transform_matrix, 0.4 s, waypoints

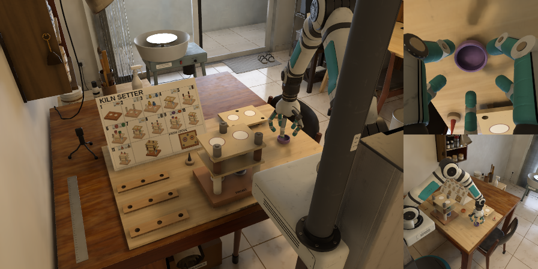R 564 -188 79, 0 0 -100, 91 42 0, 74, tips 0 -45 147, 43 -14 147, 27 37 147, -26 36 146, -42 -14 147. Base. Camera -374 554 860, 77 -29 -57, -38 -93 -4
matrix: -0.423 0.906 0.001 0.564 0.906 0.423 0.001 -0.188 0.001 0.001 -1.000 0.079; gripper: 0.074; thumb: 0.000 -0.045 0.147; index: 0.043 -0.014 0.147; middle: 0.027 0.037 0.147; ring: -0.026 0.036 0.146; little: -0.042 -0.014 0.147
base: 0.000 0.000 0.000

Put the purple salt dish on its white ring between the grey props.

matrix: -0.424 0.906 0.001 0.564 0.906 0.424 -0.004 -0.188 -0.004 0.000 -1.000 0.033; gripper: 0.059; thumb: 0.000 -0.035 0.147; index: 0.034 -0.011 0.147; middle: 0.022 0.030 0.147; ring: -0.021 0.029 0.146; little: -0.034 -0.011 0.147
